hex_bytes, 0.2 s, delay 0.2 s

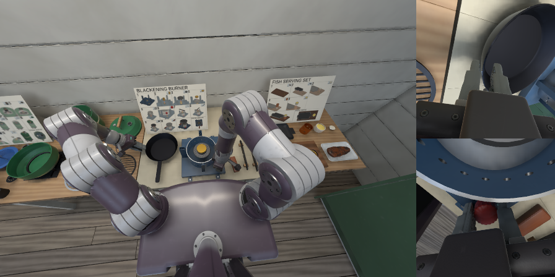R 66 753 268, -1 100 0, 41 0 91, 34. L -395 740 379, 46 88 11, 85 -47 22, 19. Base. Camera 805, 0 86 52, 100 0 0

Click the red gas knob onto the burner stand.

7FE7FD827800800800FFF7FB8007FD800800800CBD800800800
